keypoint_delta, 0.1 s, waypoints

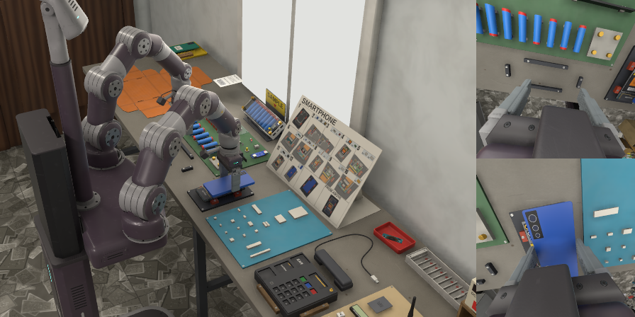R -25 1293 1701, 0 100 -1, 47 -1 -88, 76. L -200 1221 1952, 0 100 0, 46 0 -89, 94. Base. Camera 1354, 0 58 82, 100 0 0

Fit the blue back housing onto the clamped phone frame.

R471508511504500493495501510 L500500500501501500501500500 B499501500
